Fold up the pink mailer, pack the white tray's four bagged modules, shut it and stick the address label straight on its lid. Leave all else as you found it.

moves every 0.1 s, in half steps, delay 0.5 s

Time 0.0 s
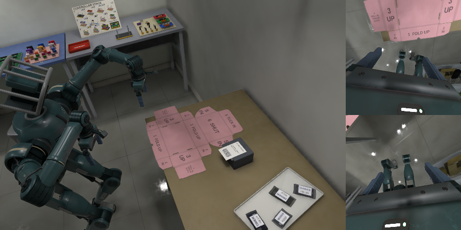C542 R387718442500600500494500400110e365676371 L436711526501600500493500400110e381667575

hold
R500494500 L500494500
R500480500e500482500 L500480500e500482500
R500464500e500464500 L500464500e500464500
R500454500e500454500 L500452500e500454500
R500450500e500454500 L500450500e499454498
R500452500e500456500 L500452500e499456498
R500462500e500460500 L500462500e500460500
R500476500e501466497 L500476500e501466504
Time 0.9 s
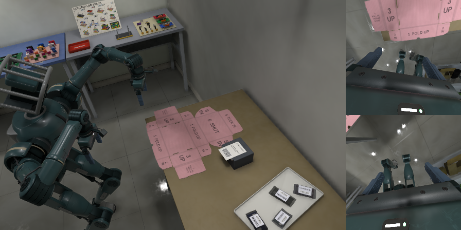C542 R387715442500600501494501400110e365675371 L436708526501600500493500400110e381666575

hold
hold
hold
hold
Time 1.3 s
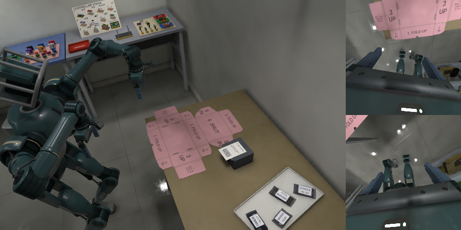C542 R387704442500600500494500400110e365663371 L436696526501600500493500400110e381654575

hold
B503499503
B511497512
B525494525
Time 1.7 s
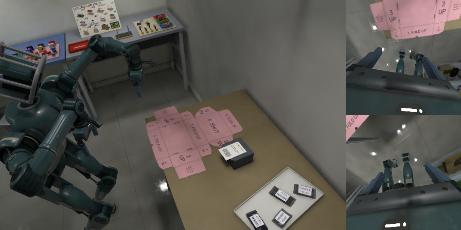C542 R387703442500600500494500400110e365661371 L436696526501600500493500400110e381652576

B538492538
B549490548
B556488556
B559487560
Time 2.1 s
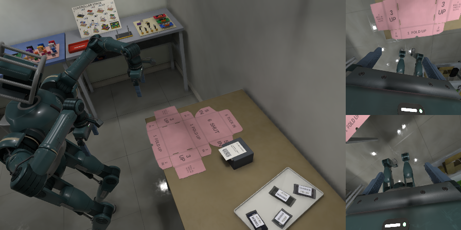C542 R387703442500600500494500400110e366661371 L436695526501600500494500400110e381652576

B559488559
B555489555
B547490548
B536492537
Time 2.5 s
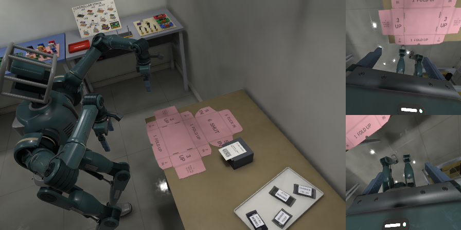C542 R409703448500600500506500400110e392661374 L447695537501600500506500400110e386652579

B524495524
B510498511
hold
hold
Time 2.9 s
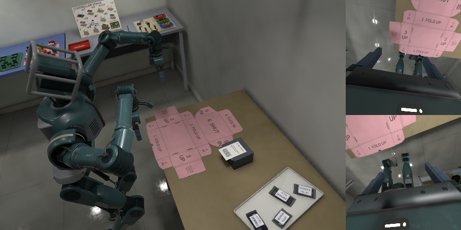C542 R439703460499600500523500403110e435661384 L460695554501600500523500403110e393652585

hold
hold
hold
hold
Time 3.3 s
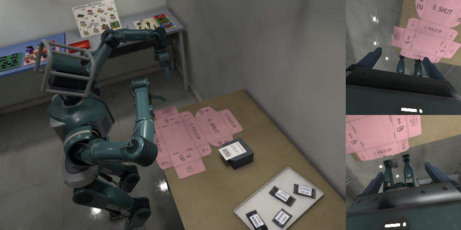C542 R448703465499600500530500404110e454661391 L464696561501600500529500404110e395652588

hold
R499502503501502502500
R495502506502504506500
R488506510504508511500
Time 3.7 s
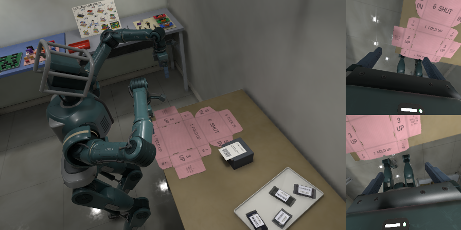C542 R447703465500600500529500404110e453661391 L464695561501600500529500404110e395652588

R483508518505514517500
R476508524508520525500
R470508533510526530500e506508505
R466506538510530537500e506508506
R462502546510538543500e511518507
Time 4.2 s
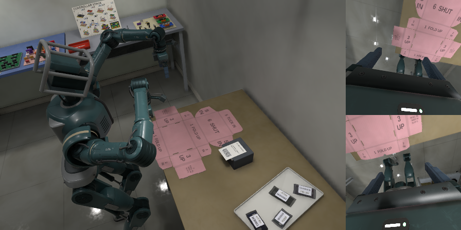C542 R446703466495600502526503404110e453661391 L464695561501600500529500404110e395652588

R463498554508544552500e513524508
R464490560506550559500e513526508
R471482568502558566500e513528508
R482474575496564575500e514528510
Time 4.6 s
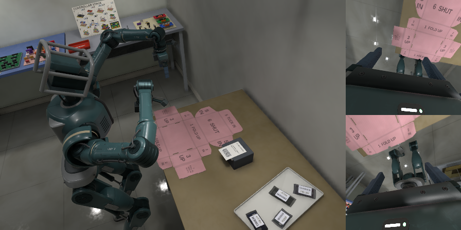C542 R440705473474596511506513401110e455663393 L464695561501600500529500404110e395652588

R496468581493568582500e514534510
R515464586486570588500e514538512
R539464588480574597500e513536515
R566470590475576605500e512540511
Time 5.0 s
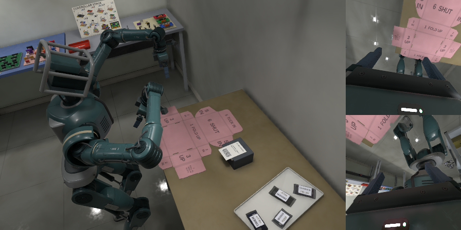C542 R433703486444577530463509407110e458669395 L464695561501600500529500404110e395652588

R597484587471578612500e511548509
R624506580467578620500e511546513
R648534568465576629500e508548512
R664568553463576636500
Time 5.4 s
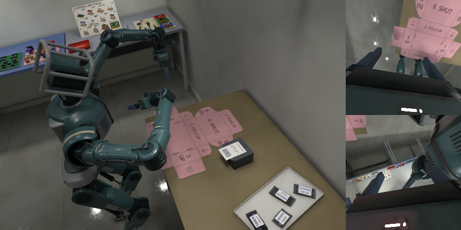C542 R434696502429543555431471434110e460674397 L464695561501600500529500404110e395652588

R672600533464578637500
R672608514469580627500
R661584497479578605500
R642552486486572580500
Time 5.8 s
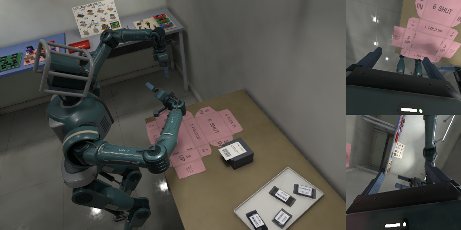C542 R457695520450506587462409484110e463683400 L464695561501600500529500404110e395652588

R622536474486566569500
R604540463484564568500e503496510
R582548453485560570500e503502510
R555558449485554570500e500510506
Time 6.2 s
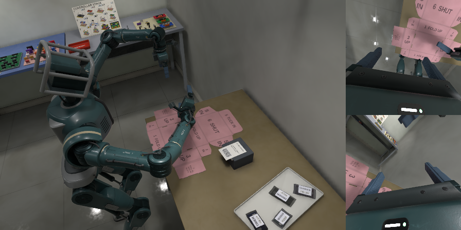C542 R493715526504506600555416502110e464694403 L464695561501600500529500404110e395652588

R532558448485548570500e500508506
R511550450480542563500e501500508
R497532453477534552500e503494510
R489510453475524541500e502490508
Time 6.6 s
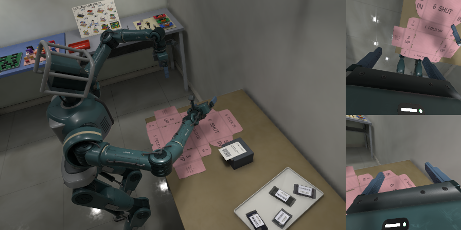C542 R520727518544534583587460470110e464695405 L464695561501600500529500404110e395653588

R481500454474518536500e502488506
R473494456473514534500e504486511
R466492458475510533500e503488510
R461486462477506533500e503486510
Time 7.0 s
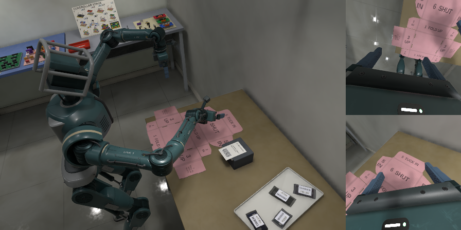C542 R523737507544565561584495445110e465696407 L464695561501600500529500404110e395652588

R458484461479504532500e503488510
R457484463480504529500e501492508
R461498462479512532500e501498510
R475534460477528534500e504504518
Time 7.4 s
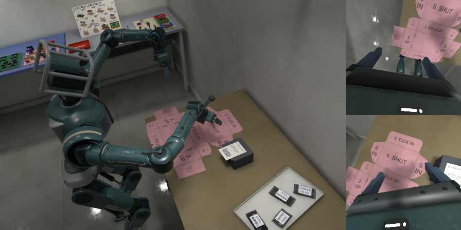C542 R519736499533583545578503437110e465694408 L464695561501600500529500404110e395652588

R493564464480540529500e502514518
R506572473483542520500e501518516 Le500496500
R509570476487538512500e503516516
R508562479488532510500e502514512
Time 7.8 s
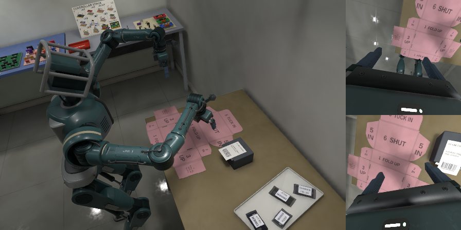C542 R510733490514594530573511433110e465692409 L464695561501600500529500404110e395652588

R507544483491526505500
R506534486492522502500
R503526489494516502500
R502516493497508503500
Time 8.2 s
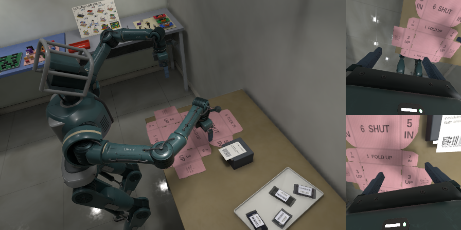C542 R508746483501599514549512414110e466694413 L464695561501600500529500404110e395651588

R501508497
R500502500500500500500
hold
hold
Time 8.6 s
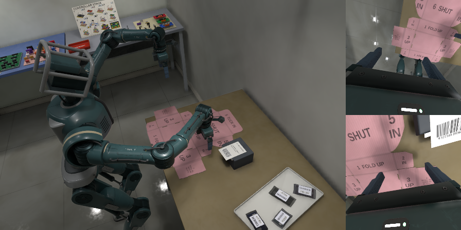C542 R510755480499600508531508405110e466697415 L464695561501600500529500404110e395652588

hold
L501502497500498500500
L503504495497496499500
L503508491494490500500
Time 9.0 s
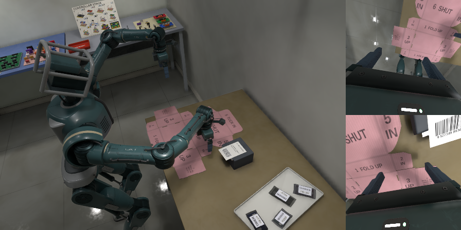C542 R510757479498600507529507405110e466698415 L464695561501600500529500404110e395652588

L506510487489486499500
L509512482487482500500e501502502
L510514478485476500500e501502502
L510518474483470499500e503504501
L514520470479466500500e501506504
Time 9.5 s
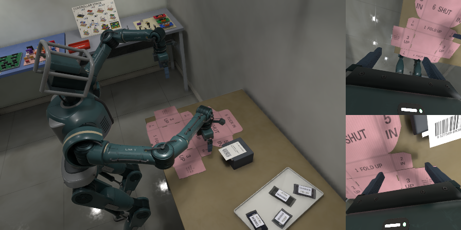C542 R510757479498600507529507405110e466698415 L464696560501600498533498406110e395652588

L516520465476462503500e503508503
L517520461471456507500e505510503
L520520456467450508500e503510503
L521518453466446511500e504512505
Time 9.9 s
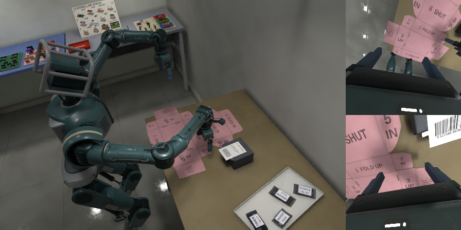C542 R510757479498600507529507405110e466698415 L466699556502599489546489412110e396653588

L522516449461442517500e506514505
L525512446457438522500e506516505
L529508440452434528500e506520506
L530506436446430534500e508520506
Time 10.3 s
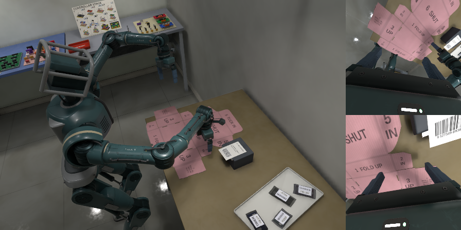C542 R510757479498600507529507405110e466698415 L469703548505596471571476433110e397655589

L531500433438426543500e506520506
L534494435431424553500e509526508
L537490438427426561500e511532507
L537490446425430568500e511534507
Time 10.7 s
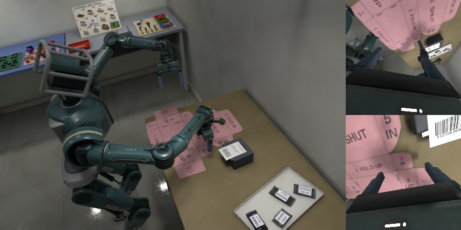C542 R510757479498600507529507405110e466698415 L475706536511584447594474479110e398657589

L536494455424432572500e509534508
L538502467426436578500e507536508
L538514480427438582500e510536505
L537526490429440588500
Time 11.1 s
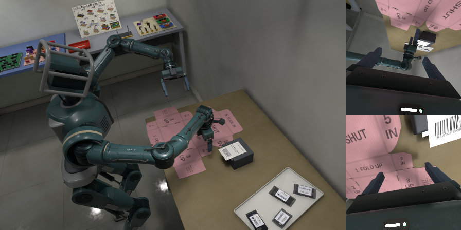C542 R510757479498600507529507405110e466698415 L483705520525553419588522541110e400664591

L532544500432440591500
L528560508434440595500
L524580515435438598500e507534502
L518596524440436601500e508532499
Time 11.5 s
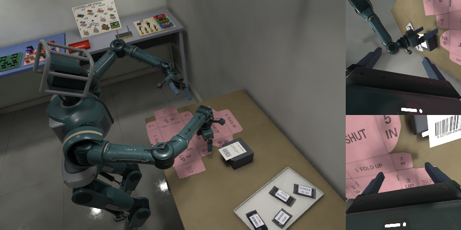C542 R510757479498600507529507405110e466698415 L490705513541528413542579545110e402669592

L510610532447432603500
L507610542456428598500
L506602551467430588500e509530495
L507582556479436574500e515526489
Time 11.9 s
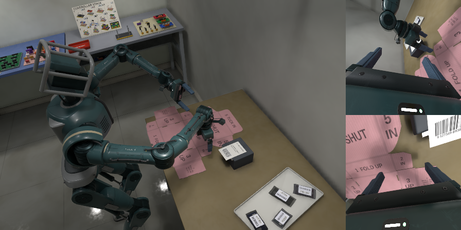C542 R510757479498600507529507405110e466698415 L497716514563522425466594498110e404677593

L509564560488442562500e513522489
L506548565494446554500e512518490
L502536566499450549500e513514489
Re500502500 L499526563501452544500e515514487
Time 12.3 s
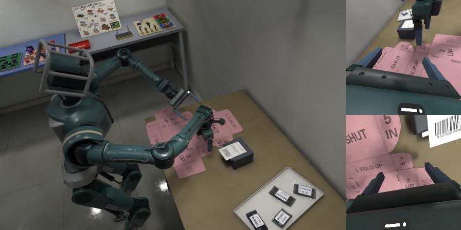C542 R510757479498600507529507405110e466698415 L500739521571548447430539440110e405685593

L494518559502456539500e513512488
L488514554501460537500e511514488
L482510548501462535500e513512488
L477508541500464534500e511510488
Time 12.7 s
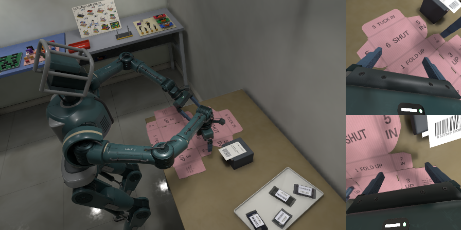C542 R510757479498600507529507405110e466697415 L501752535560574470453503412110e408690591

L473506534500468532500e508510491
L473502527499472530500e511508488
L474500523498476528500e506506492
L473500519498478526500e508506491
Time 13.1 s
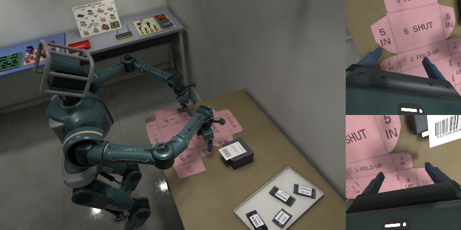C542 R510756479498600507529507405110e466698415 L499756548542590487484493401110e411693588

L473500515499482523500e508512491
L478496511500484519500
L482498508499488515500
L485500507499492511500
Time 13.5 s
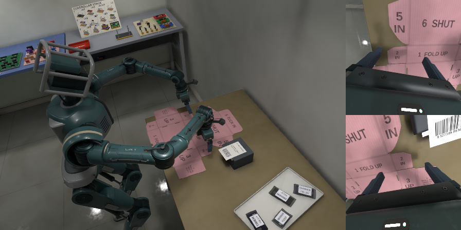C542 R510756479498600507529507405110e466698415 L493757555520598493512491401110e413695585

L490498503501494508500
L494500502499496504500
L498500501499498503500
hold
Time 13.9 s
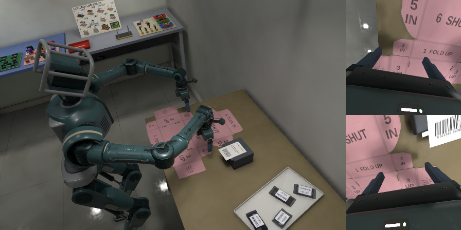C542 R510757479498600507529507405110e466698415 L488757558506600494525492404110e414697584

hold
R497532499498500501470 L501530497500500500470
R497564499 L501562496
R498578501 L500576494
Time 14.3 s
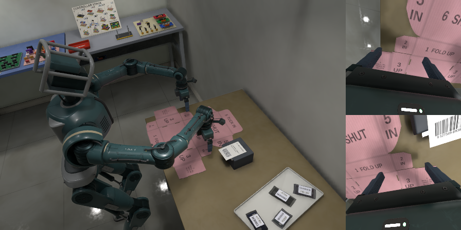C542 R510757479498600507529507405110e466698415 L486757558502600493529493404110e414696584

R500572500 L503570495
R498556501 L501554497501500497500
R498540501 L501538497
R499520503 L500518500
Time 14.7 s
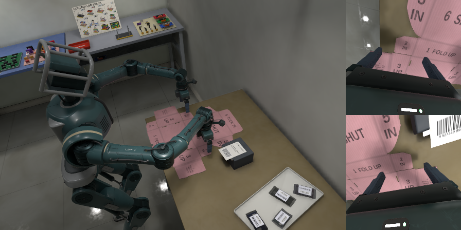C542 R509763479498600506529507405096e466701416 L486763558502600493529493405100e415700583

hold
R500508500
hold
R501508502 L501508497
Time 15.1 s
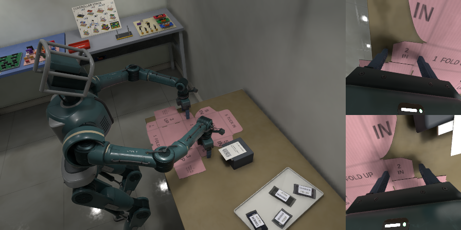C542 R509775479498600506529507405080e465706418 L487775557502600494529493404080e415705581

R496506514e502496508 L503506484
R494502527500500500500 L506502473499500503500
R493498530489500497500 L505498471510502505500
R495492516479500492500 L503492484523502507500
R494478514484500495500 L502478487518500505500
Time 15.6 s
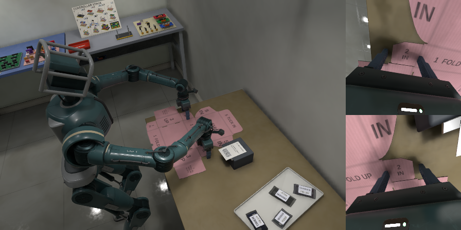C542 R509776479498600505529506404080e465707419 L487775557503600495529494404080e415706580

R493466519 L505466482504500501500
R491454526509500501500 L506454473491502497500
R489448531518498505500 L507450470482502495500
R495462510523498507500 L501464489479502494500
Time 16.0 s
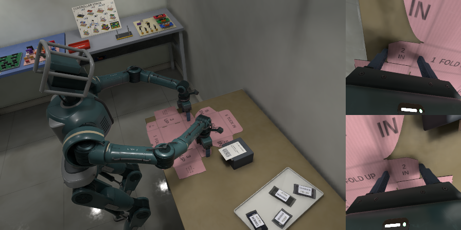C542 R508775482500600497529498404081e465705425 L487775554500600502529502404081e419705575

R505486484521500508485 L495486516479502494485
R513526460521500506500 L489524539479500494500e465514543
R513556456518500505479 L489556543480500496480
R507554475511500503500 L493554523489500497500
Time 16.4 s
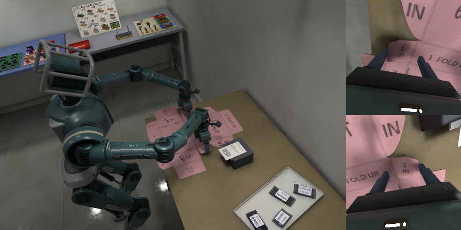C542 R508769484502600493528493404081e466702426 L488768552499600506529506405081e420702575

R501528502504500501489 L501530497495500497490
R496502514507500502500 L503502484491500497500
R495486516516500505494e499498490 L505486482484500497494
R491470526528500508500e497496478 L507468475475500493500
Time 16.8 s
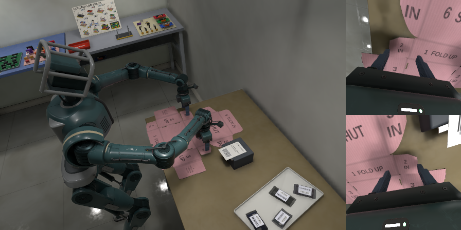C542 R508766482498600508529509405068e465703417 L487766555503600492528491404067e415702582

R491458530533500511495 L509458468465500490495
R490452535535500510500 L509452463463500489500
R487454544535500510500 L513454454465500490500
R483468554525500507500 L517468446475500493500
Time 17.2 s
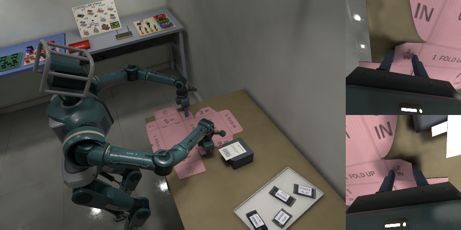C542 R509774479496599514528515405048e464708414 L486773558505599485528484405049e413707584

R483486558514500504500 L517486442486500496500
R481506560 L517506440
R483520554503500501500 L514520445498500501497e523506472
R487532546 L513532454500500500497e521508472
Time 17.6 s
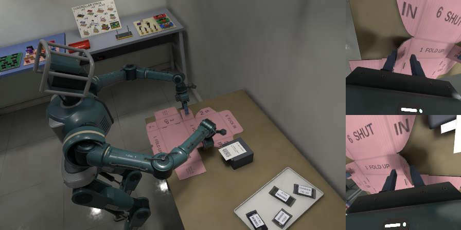C542 R507764486488591539526541412038e463708409 L488764550512591461526459413038e409708587

R489536537 L511534463
R492536528 L508536472
R495532518 L507530481
R497520509 L503520491
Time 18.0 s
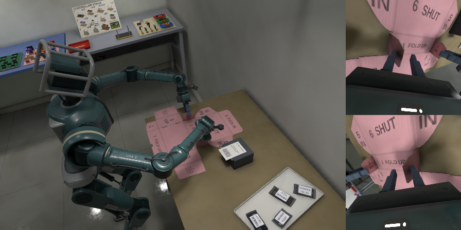C542 R503762499486587547525549417038e464711416 L492762538515587452525450417037e413710582

R499504503 L500504500
R502478487 L496476514
R507448470498500501507e507470468 L491448530501500502510
R514436451489500497500e511452469 L486438549511500503500
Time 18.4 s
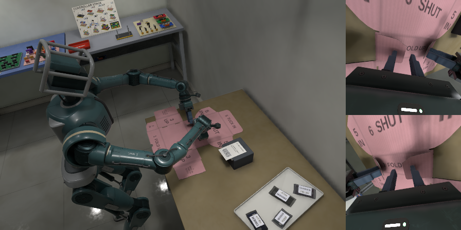C542 R501770506485587548525550417038e463714421 L494769531515587453525450417035e416713577

R516448445477500495518 L483450558521500506519
R517462448470500493500 L484462555530500509500
R510470453468500491537 L483470545533500511536
R486472450474500491500 L462472533526500509500
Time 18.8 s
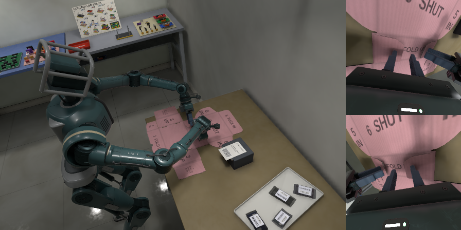C542 R501768505486587548525550417037e464711418 L494767532515587453525450417035e415711580

R463474443484500495500 L436476529516500505500e464470545
R454488429489500497500 L420490538512500505500
R458506415489500497500 L419506549512500505500
R465526408487500498500e474496420 L422526558512500505500
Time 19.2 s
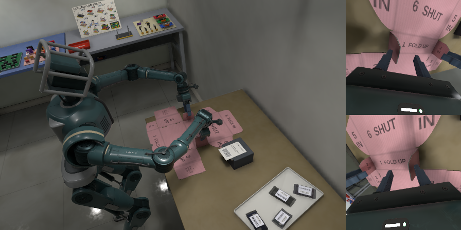C542 R504758495489593535527536411058e465704416 L491757542511593465527463411058e414704583

R471538409487500498500 L425538562512502505500
R476544411487500498500 L430546562510502505500
R479552414489500497500 L437554558510500505500
R483564434491498497500 L451564545509500503500
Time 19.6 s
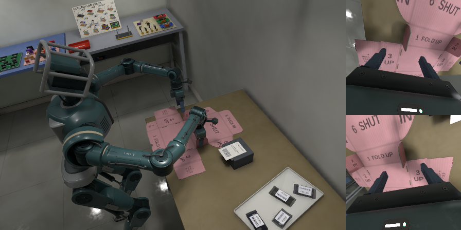C542 R499753482494598521528522406090e464699406 L479752549507598479528478407089e408698591

R489570459493498498500 L469568527507500502500
R494560481496500499500 L483560514
R498542494 L495542506
R500520500 L500520500
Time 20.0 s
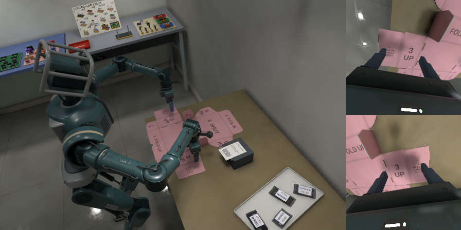C542 R491761460497599511528511405090e457700387 L461761564504599489528489405089e391700602

R500506500 L499506498
hold
hold
R492504513 L505500482
